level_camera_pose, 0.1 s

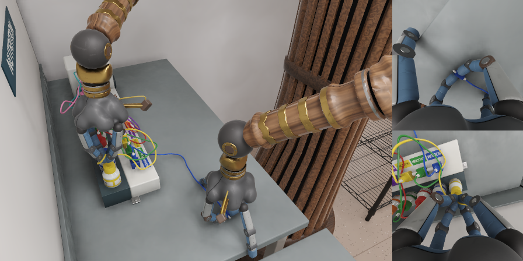R -232 547 573, -5 99 -10, -57 -11 -81, 0, tips 0 -10 178, 8 2 180, 0 9 180, -10 3 179. L 88 700 492, 0 100 1, -88 0 -47, 6, tips 0 13 161, 118 0 176, 1 -13 160, -134 0 168. Base. Camera 1562, 0 63 78, 100 -1 0
R442637393495599490443489419000t500500500i500500500m500500500r500500500 L522675373500600501412500453006t500500500i500500500m500500500r500500500 B500500500

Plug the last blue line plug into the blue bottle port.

R442638393496599491443490419000t500504495i489498489m500489489r511497490 L522676373500600500412500453000t500483486i498499501m500525478r506500504
